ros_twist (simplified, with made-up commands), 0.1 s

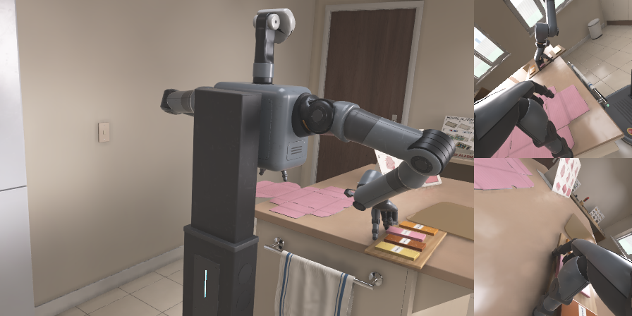R 389 -304 14, 2 -15 -99, 100 -3 3, 71, tips 18 -13 122, 29 106 124, 6 44 75, -13 40 67. L 361 152 127, -1 0 -100, -12 99 0, 71, tips 17 13 122, 29 -105 124, 6 -44 75, -13 -41 67. Base. Camera -1009 -811 557, 74 63 -22, 65 -75 5

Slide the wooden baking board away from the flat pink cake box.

right_twist: {linear: {x: 0.034, y: 0.047, z: 0.072}, angular: {x: 0.00, y: 0.02, z: 0.04}}
right_gripper: {position: 0.063}
right_thumb: {thumb_x: 0.002, thumb_y: 0.014, thumb_z: 0.001}
right_index: {index_x: -0.005, index_y: -0.010, index_z: 0.005}
right_middle: {middle_x: 0.000, middle_y: 0.000, middle_z: 0.000}
right_ring: {ring_x: 0.000, ring_y: 0.000, ring_z: 0.000}
left_twist: {linear: {x: 0.005, y: 0.002, z: -0.025}, angular: {x: 0.00, y: 0.00, z: 0.00}}
left_gripper: {position: 0.061}
left_thumb: {thumb_x: 0.000, thumb_y: -0.010, thumb_z: 0.000}
left_index: {index_x: 0.000, index_y: 0.000, index_z: 0.000}
left_middle: {middle_x: 0.000, middle_y: 0.000, middle_z: 0.000}
left_ring: {ring_x: 0.000, ring_y: 0.000, ring_z: 0.000}
cmd_vel: {linear: {x: 0.000, y: 0.000}, angular: {z: 0.00}}
